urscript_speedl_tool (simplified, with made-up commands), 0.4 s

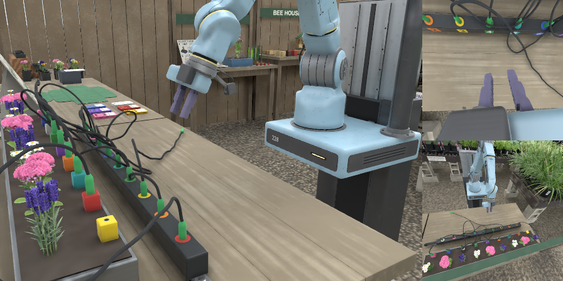R -59 184 783, -38 91 -17, -67 -14 73, 24. Base. Camera 352, 0 30 95, 100 0 0

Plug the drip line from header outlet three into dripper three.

speedl(in_tool([-0.189, 0.219, -0.020, 0.02, -0.89, -0.74]), a=5)
rq_move(170)
set_base([0.000, 0.000, 0.000])
